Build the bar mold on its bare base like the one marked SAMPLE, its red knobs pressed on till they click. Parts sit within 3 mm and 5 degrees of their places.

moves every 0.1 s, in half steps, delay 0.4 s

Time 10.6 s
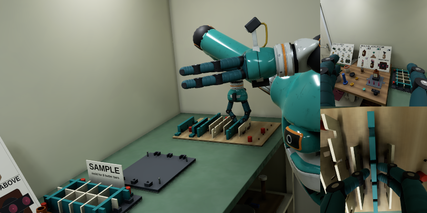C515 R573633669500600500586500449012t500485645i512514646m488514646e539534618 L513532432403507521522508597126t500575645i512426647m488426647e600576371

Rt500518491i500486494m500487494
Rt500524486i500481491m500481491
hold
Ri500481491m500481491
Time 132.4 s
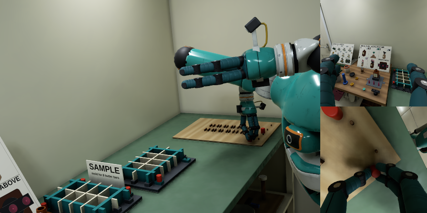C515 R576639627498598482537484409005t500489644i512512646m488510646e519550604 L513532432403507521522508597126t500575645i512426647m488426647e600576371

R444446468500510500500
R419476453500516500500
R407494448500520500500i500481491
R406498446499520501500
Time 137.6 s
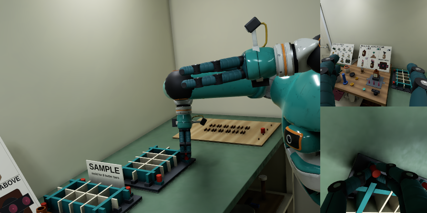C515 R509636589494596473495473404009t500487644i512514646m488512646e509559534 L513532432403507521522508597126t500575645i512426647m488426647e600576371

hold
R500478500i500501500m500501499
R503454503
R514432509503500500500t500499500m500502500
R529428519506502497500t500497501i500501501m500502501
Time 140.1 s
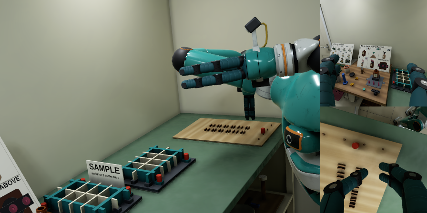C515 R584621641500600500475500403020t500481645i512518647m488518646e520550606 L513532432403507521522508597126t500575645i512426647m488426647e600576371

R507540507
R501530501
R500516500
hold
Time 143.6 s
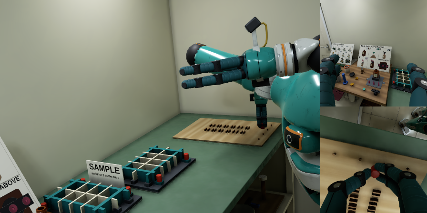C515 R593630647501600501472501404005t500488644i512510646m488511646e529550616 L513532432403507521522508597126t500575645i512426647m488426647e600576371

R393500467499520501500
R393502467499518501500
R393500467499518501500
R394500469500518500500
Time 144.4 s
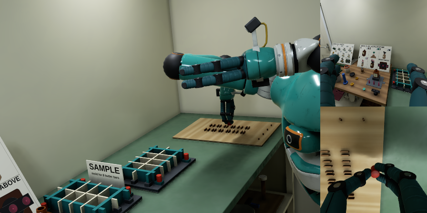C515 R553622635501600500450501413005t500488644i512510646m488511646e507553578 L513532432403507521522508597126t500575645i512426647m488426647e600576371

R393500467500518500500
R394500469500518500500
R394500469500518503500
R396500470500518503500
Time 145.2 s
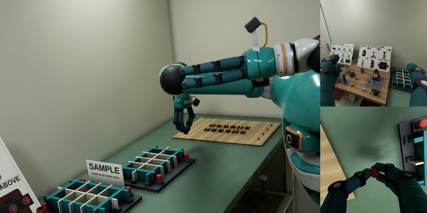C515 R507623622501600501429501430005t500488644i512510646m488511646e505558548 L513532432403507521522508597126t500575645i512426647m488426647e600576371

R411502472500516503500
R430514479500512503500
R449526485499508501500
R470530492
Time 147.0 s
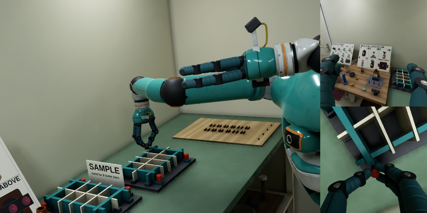C515 R472631611500600499416499446005t500488644i512510646m488511646e505566546 L513532432403507521522508597126t500575645i512426647m488426647e600576371

R500510500
R500510500
R500508500
hold
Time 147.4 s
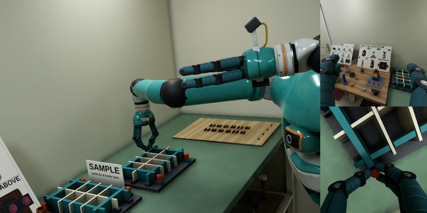C515 R472633611500600498415499447005t500488644i512510646m488511646e505568547 L513532432403507521522508597126t500575645i512426647m488426647e600576371

hold
hold
R500506500
R500512500
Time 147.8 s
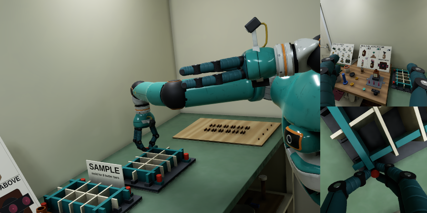C515 R472635611500600498415499447005t500488644i512510646m488511646e505568547 L513532432403507521522508597126t500575645i512426647m488426647e600576371

R500516500
R500520500
R499520499
hold
R500504500
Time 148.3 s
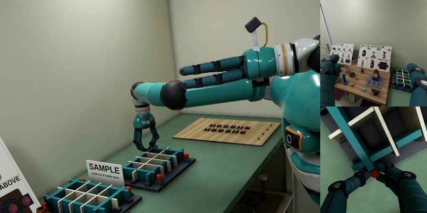C515 R472636611500600498415499447005t500488644i512510646m488511646e505569547 L513532432403507521522508597126t500575645i512426647m488426647e600576371

R500494500
R500494500
hold
hold
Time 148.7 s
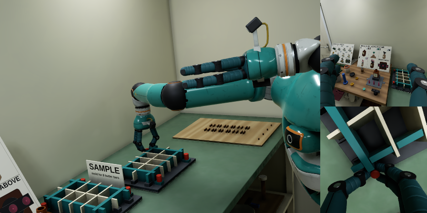C515 R472636611499600498415499447005t500488644i512510646m488511646e505569547 L513532431403507521522508597126t500575645i512426647m488426647e600576371

hold
R500500500t500517492i500487494m500485493
R500502500t500506498i500495498m500495498
Rt500499500i500501500m500501500
Rt500498500i500502500m500502500
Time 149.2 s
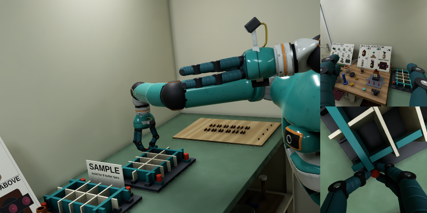C515 R472636611500600498415499447006t500488645i512510646m488512646e505569547 L513532432403507521522508597126t500575645i512426647m488426647e600576371

Rt500497500i500503500m500503500
Rt500497500i500503500m500503500
Ri500503500
Rt500500499
R500490500t500493500i500509500m500507500e500486500
R500470500t500486500i500515500m500514500
R500446500t500486501i500514500m500513500
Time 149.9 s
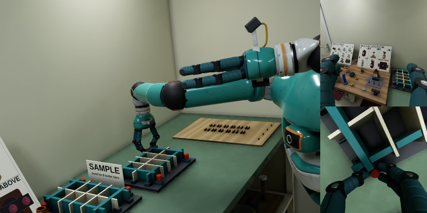C515 R472636611500600498415499447015t500483645i512515646m488516647e505569547 L513532432403507521522508597126t500575645i512426647m488426647e600576371

R500424500
R509414497
R520412492501500501500
R536420485504500510500
R553432480508500520500
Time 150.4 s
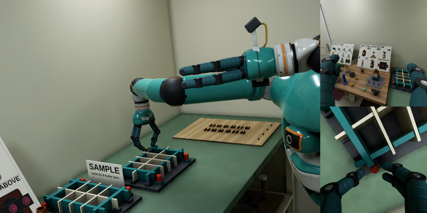C515 R472627611500600498415499447040t500471645i512528646m488528647e505562546 L513532432403507521522508597126t500575645i512426647m488426647e600576371

R563446476511500523500
R563458476511500523500
R554470478510500521500
R547476482508502517500
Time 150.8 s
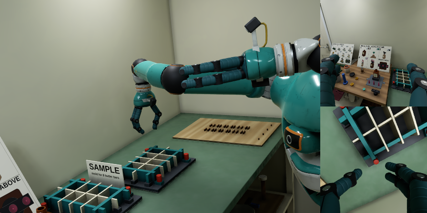C515 R478610609494600500415495447044t500469646i512530646m488530647e509552538 L513532432403507521522508597126t500575645i512426647m488426647e600576371

R537482486507502513500
R526488489506500509500
R516492493503500506500
R507496496
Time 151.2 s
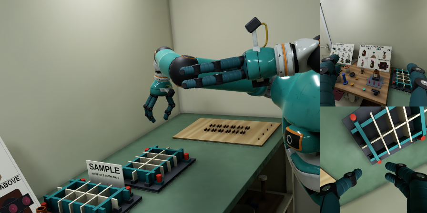C515 R490601604477597508417485446044t500469646i512530646m488530647e515547526 L513532432403507521522508597126t500575645i512426647m488426647e600576371

hold
hold
hold
hold
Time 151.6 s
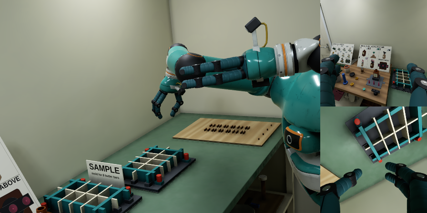C515 R495598602470595512418481446044t500469646i512530646m488530647e517546522 L513532432403507521522508597126t500575645i512426647m488426647e600576371

hold
hold
hold
hold
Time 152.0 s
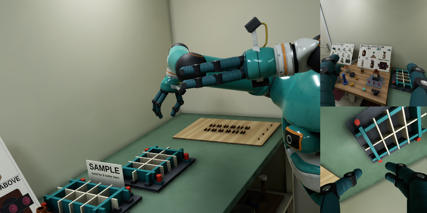C515 R495598602471595512418481446044t500469646i512530646m488530647e517546522 L513532432403507521522508597126t500575645i512426647m488426647e600576371

hold
hold
hold
hold
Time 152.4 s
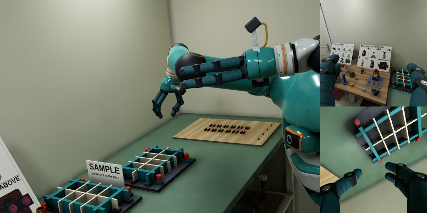C515 R495598602471595511418481446044t500469646i512530646m488530647e517546522 L513532432403507521522508597126t500575645i512426647m488426647e600576371

done
